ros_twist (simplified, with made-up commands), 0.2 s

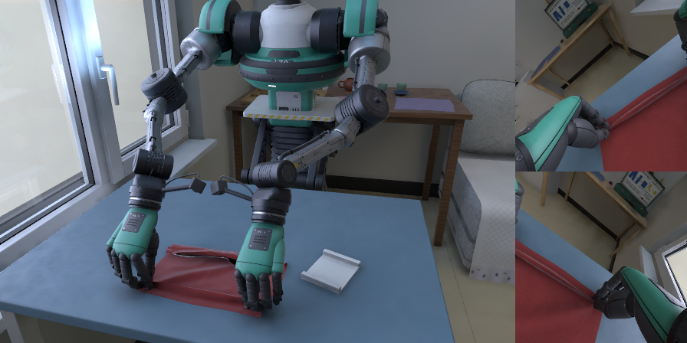R 691 -122 15, -1 1 -100, 100 0 -1, 0, tips 15 41 125, 22 51 126, 4 51 125, -13 47 122, -28 49 109. L 687 88 15, -1 0 -100, -100 -1 1, 0, tips 15 -40 125, 22 -52 126, 4 -49 125, -13 -47 122, -27 -49 109. Base. Camera 1180 264 478, -88 -29 -39, -30 95 -3

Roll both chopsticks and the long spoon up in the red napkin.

right_twist: {linear: {x: -0.014, y: 0.001, z: 0.056}, angular: {x: 0.00, y: 0.00, z: 0.00}}
right_gripper: {position: 0.000}
right_thumb: {thumb_x: 0.000, thumb_y: 0.000, thumb_z: 0.000}
right_index: {index_x: 0.000, index_y: 0.000, index_z: 0.000}
right_middle: {middle_x: 0.000, middle_y: 0.000, middle_z: 0.000}
right_ring: {ring_x: 0.000, ring_y: 0.000, ring_z: 0.000}
right_little: {little_x: 0.000, little_y: 0.000, little_z: 0.000}
left_twist: {linear: {x: -0.016, y: -0.003, z: 0.057}, angular: {x: 0.00, y: 0.00, z: 0.00}}
left_gripper: {position: 0.000}
left_thumb: {thumb_x: 0.000, thumb_y: 0.000, thumb_z: 0.000}
left_index: {index_x: 0.000, index_y: 0.000, index_z: 0.000}
left_middle: {middle_x: 0.000, middle_y: 0.000, middle_z: 0.000}
left_ring: {ring_x: 0.000, ring_y: 0.000, ring_z: 0.000}
left_little: {little_x: 0.000, little_y: 0.000, little_z: 0.000}
cmd_vel: {linear: {x: 0.000, y: 0.000}, angular: {z: 0.00}}
